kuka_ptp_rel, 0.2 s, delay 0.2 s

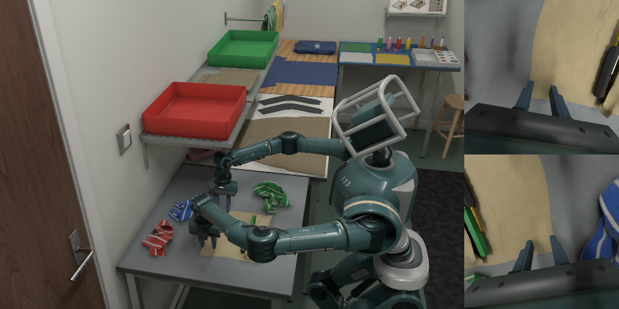R joints 82 19 -83 63 -91 84 -47, 577 -79 31, 0 18 -98, 100 1 0, 33. L joints 90 26 -97 68 -80 77 -49, 573 129 30, 0 -17 -99, -100 -2 0, 32. Torso joints 300. Base. Camera 179 1236 1095, 22 -83 -51, -97 -24 -3

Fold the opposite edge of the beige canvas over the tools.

R: PTP_REL {A1 -0.23, A2 -0.05, A3 -0.22, A4 0.03, A5 -0.40, A6 -0.47, A7 0.05}
L: PTP_REL {A1 -0.40, A2 -0.25, A3 -0.09, A4 -0.37, A5 -0.16, A6 -0.35, A7 -0.13}
